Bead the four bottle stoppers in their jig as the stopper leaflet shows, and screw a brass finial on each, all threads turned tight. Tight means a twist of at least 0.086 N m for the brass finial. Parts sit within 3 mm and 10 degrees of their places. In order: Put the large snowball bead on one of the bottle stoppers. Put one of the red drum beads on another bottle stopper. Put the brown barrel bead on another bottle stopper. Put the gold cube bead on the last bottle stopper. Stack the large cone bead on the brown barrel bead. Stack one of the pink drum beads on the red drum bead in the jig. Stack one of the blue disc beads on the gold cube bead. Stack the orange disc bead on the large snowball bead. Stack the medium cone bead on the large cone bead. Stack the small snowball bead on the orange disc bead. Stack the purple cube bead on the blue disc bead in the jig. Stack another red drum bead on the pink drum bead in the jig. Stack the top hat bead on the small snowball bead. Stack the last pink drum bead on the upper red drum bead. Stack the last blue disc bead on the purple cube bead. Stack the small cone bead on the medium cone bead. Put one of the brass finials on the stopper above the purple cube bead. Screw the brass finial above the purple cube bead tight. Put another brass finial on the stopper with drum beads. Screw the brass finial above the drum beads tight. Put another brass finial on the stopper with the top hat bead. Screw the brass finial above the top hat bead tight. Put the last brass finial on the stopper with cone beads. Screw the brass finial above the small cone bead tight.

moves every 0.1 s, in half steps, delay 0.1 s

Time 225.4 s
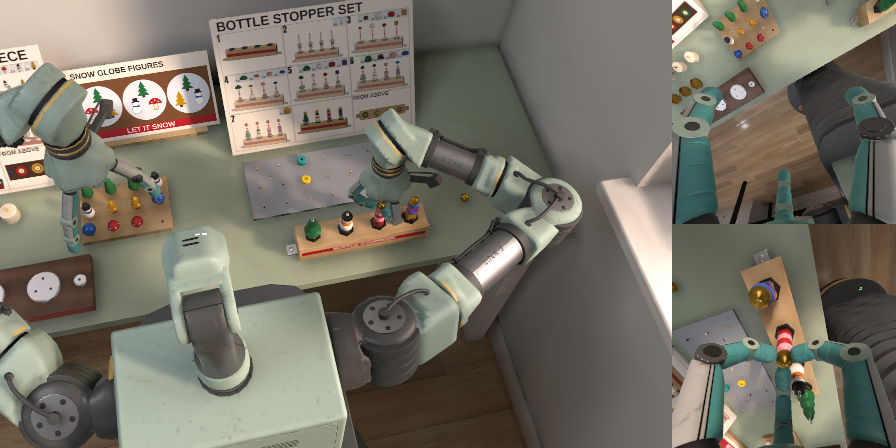C562 R532800418500600500451500413019t500482632i515508632m484508632e593747385 L417735383500600500598500521142t500582647i571459647m429459647e355696358

R500496498502342500500
R498496498500340500500
R498496498500342500500
R498496498500342500500
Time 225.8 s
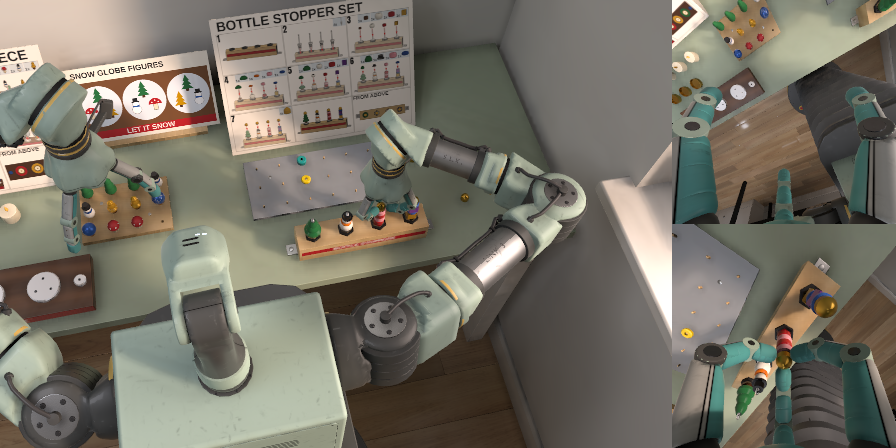C562 R532800418500600500536500407019t500482632i515508632m484508632e594743385 L417735383500600500598500521142t500582647i571459647m429459647e355696358

R500498498500342500500
R500498498500342500500
R500498496500342500500
R500496498500342500500
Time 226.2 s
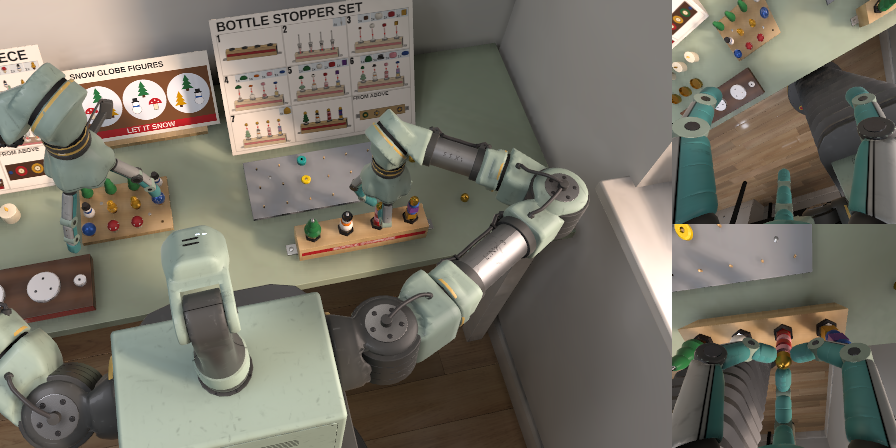C562 R532800418500600500595500468019t500482632i515508632m484508632e594740386 L417735383500600500598500521142t500582647i571459647m429459647e355696358

R500496498500340500500i501501500
R500496498500340500500t500499500m500501500
R498498498500342500500
R498498498500342500500
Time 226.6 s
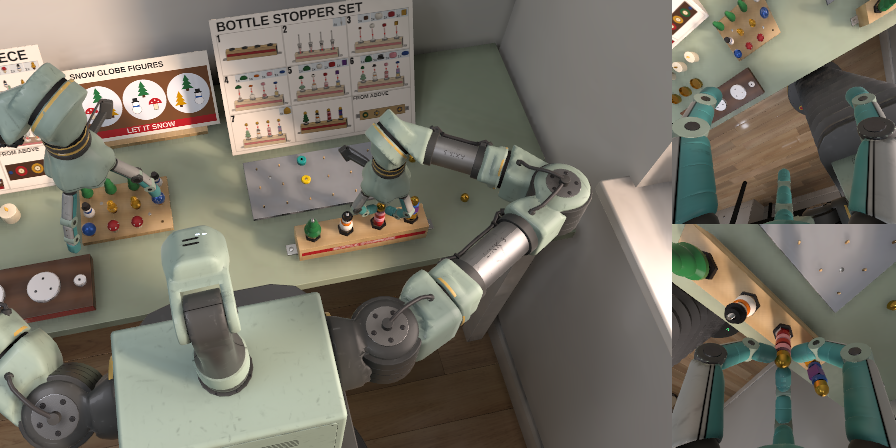C562 R532800418500600500585500553019t500482632i516508632m484508632e594737386 L417735383500600500598500521142t500582647i571459647m429459647e355696358

R498498496500342500500
R500496496500342500500
R500496498500350500500t500504500i497498500m503498500
R500496498500390500500t500505500i496498500m504498500
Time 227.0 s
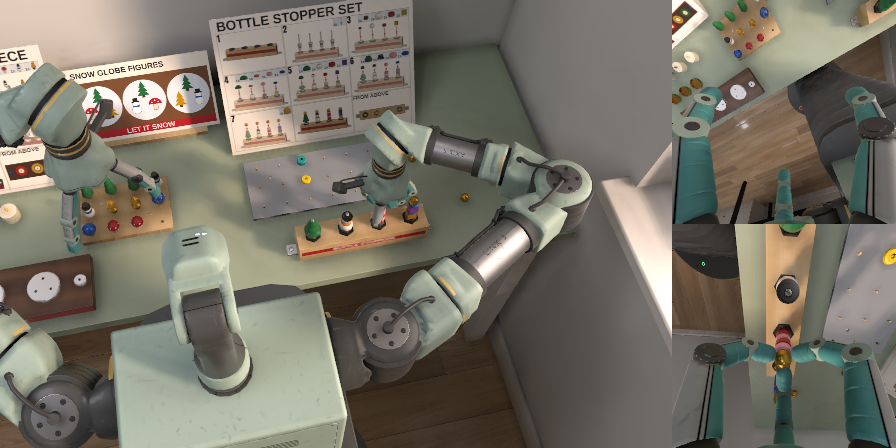C562 R532800418500600500513500599020t500482632i516509632m484509632e594734386 L417735383500600500598500521142t500582647i571459647m429459647e355696358

R498498498500438500500i496498500
Rt500499500i499500500m501500500
Rt500501498i497498497m504498497
R500498498t500504497i493496495m507496495
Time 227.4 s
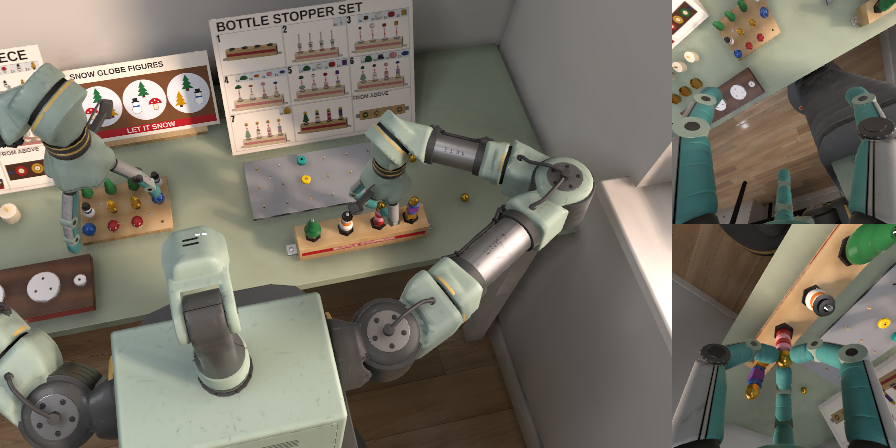C562 R532800418500600500466500594015t500484633i513508633m486508633e594733386 L417735383500600500598500521142t500582647i571459647m429459647e355696358

Rt500506496i492495494m509495494
Rt500506497m508496495
hold
hold
R500496498500548500500
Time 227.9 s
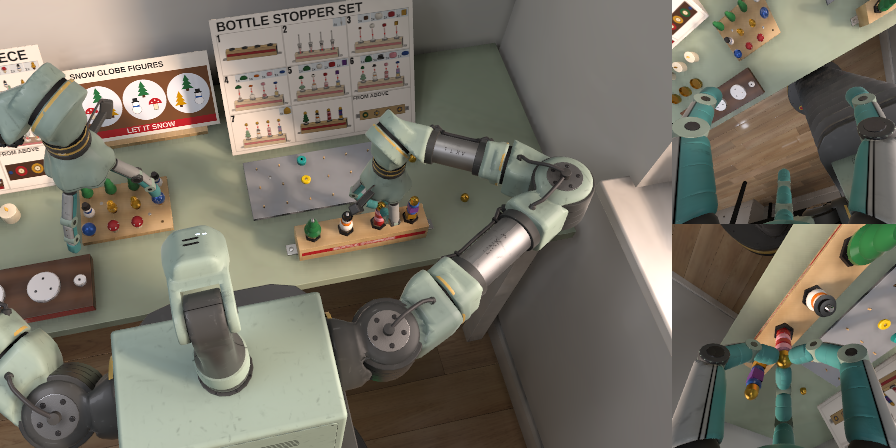C562 R532800418500600500466500594013t500485631i513507632m488507632e594733386 L417735383500600500598500521142t500582647i571459647m429459647e355696358

R500496498500598500500i493495495
R500496498500640500500
R498496498500656500500
R498496498500660500500
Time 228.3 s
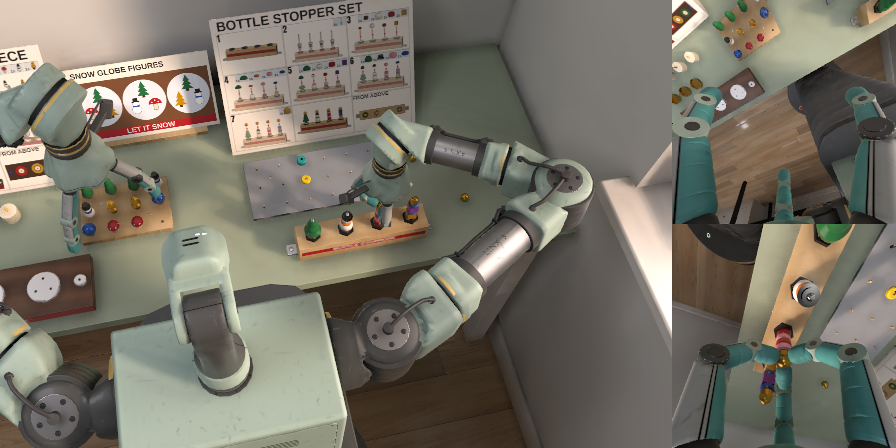C562 R532800418500600500505500600013t500485632i513506632m488507632e594734386 L417735383500600500598500521142t500582647i571459647m429459647e355696358

R498498498500662500500
R500498498500660500500
R500498498500660500500
R500496498500660500500e498512502
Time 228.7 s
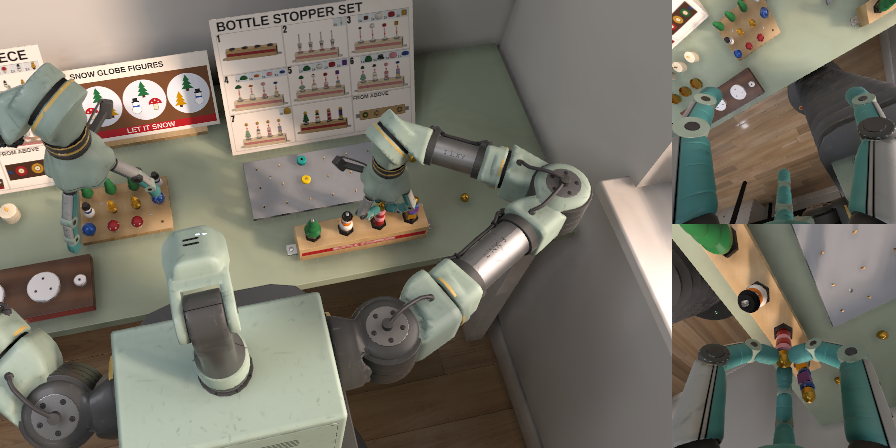C562 R532800418500600500581500559013t500485632i513506632m488507632e594738386 L417735383500600500598500521142t500582647i571459647m429459647e355696358

R498496498500662500500
R498496496500662500500
R498496496500662500500
R500498498500660498500i492497495m506495495
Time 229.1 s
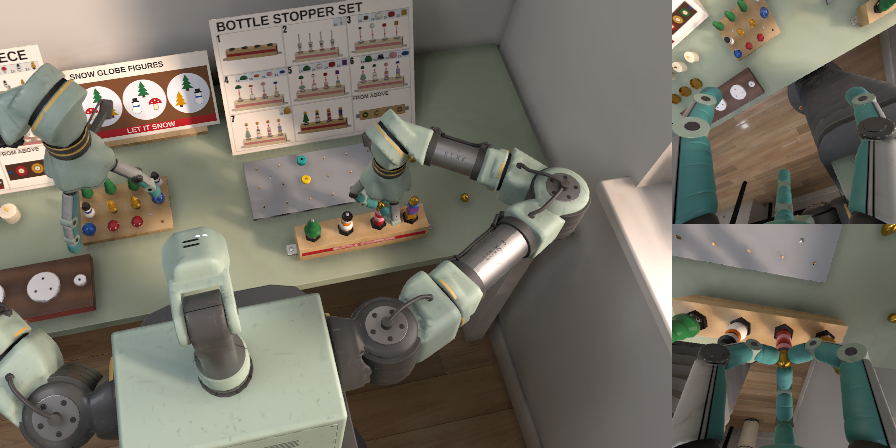C562 R532800418500600500596500474013t500485632i513506632m488507632e594740385 L417735383500600500598500521142t500582647i571459647m429459647e355697358

R500498498500660498500
R500498498500662498500
R498498498500662500500
R498498498500662500500
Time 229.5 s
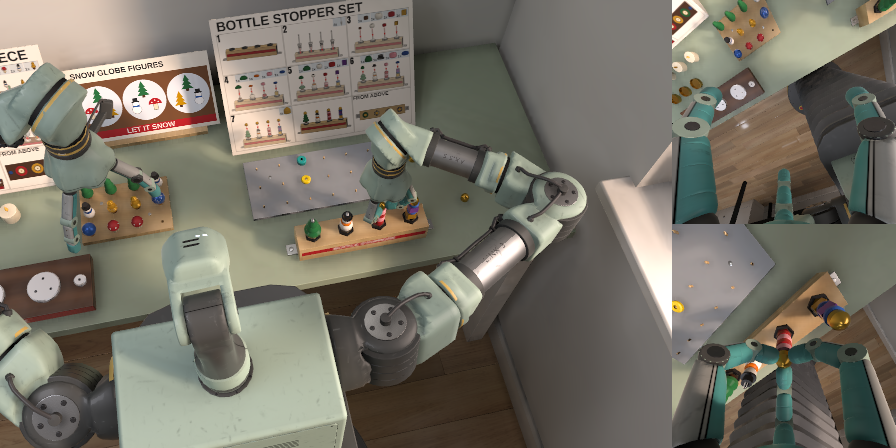C562 R532800418500600500540500408013t500485632i513507632m488507631e594743385 L417735383500600500598500521142t500582647i571459647m429459647e355697358

R498498498500660500500
R500496498500660500500
R500496496500660500500
R500496496500662498500
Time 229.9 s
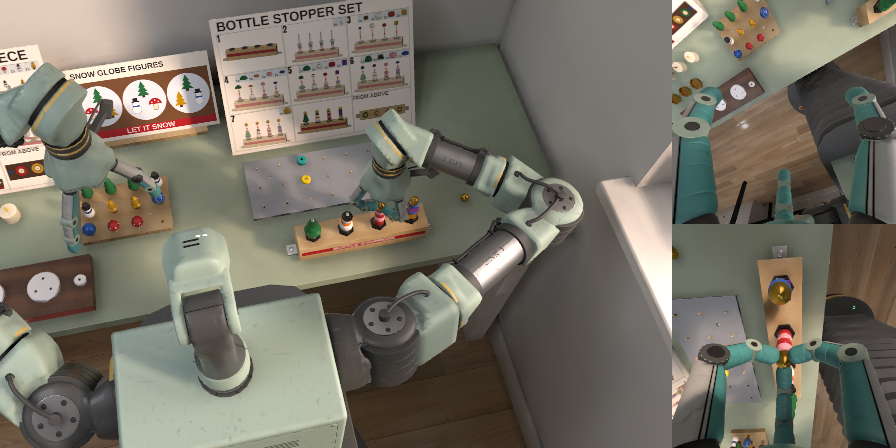C562 R532800418500600500454500411013t500485632i513507632m488507631e594747385 L417735383500600500598500521142t500582647i571459647m429459647e355697358

R500498496500662498500
R498498498500662500500
R498498498500660500500
R498498498500660500500
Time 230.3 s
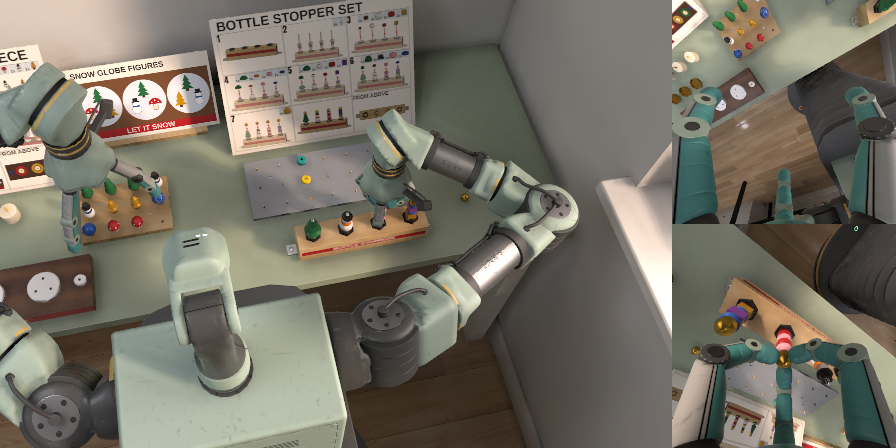C562 R532800418500600500402500481013t500485632i513507632m488507631e593752385 L417735383500600500598500521142t500582647i571459647m429459647e355697358

R500498498500660500500
R500498498500662500500
R500496498500652500500t500504498i494498497m504496497
R500498496500602500500t500501499i498499499m502498499
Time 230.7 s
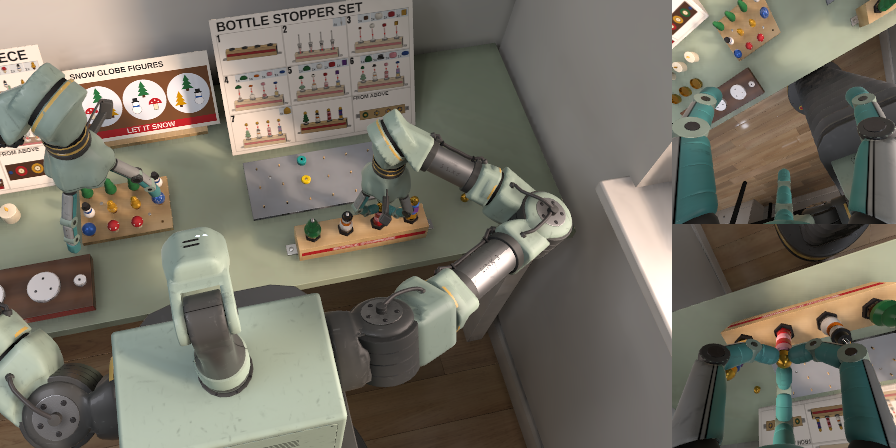C562 R532801418500600500424500565013t500485632i513507632m488507631e592757385 L417735383500600500598500521142t500582647i571459647m429459647e355697358

R500498498500538500500t500499500i501500500m499500500
R500498498500460500500t500498500i502501500m498501500
R498498498500400500500t500498500
R500496498500362500500
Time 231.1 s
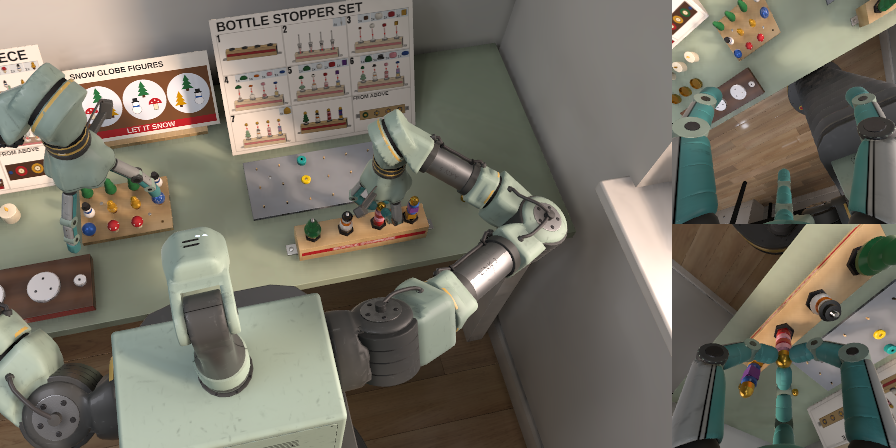C562 R532801418500600500452500588016t500484632i514507632m486508632e591760385 L417735383500600500598500521142t500582647i571459647m429459647e355697358

R500496498500348500500
R500496498500344500500
R498498496500342500500
R500498496500342500500
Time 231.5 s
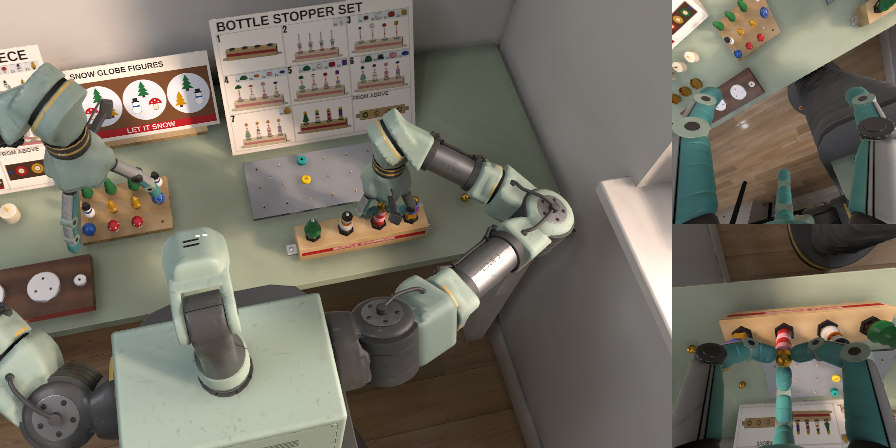C562 R532801418500600499404500528018t500482632i515508632m485508632e592754385 L417735383500600500598500521142t500582647i571459647m429459647e355697358

R500496498500342500500
R500496498500342500500
R498496498500342502500
R498498498500342502500
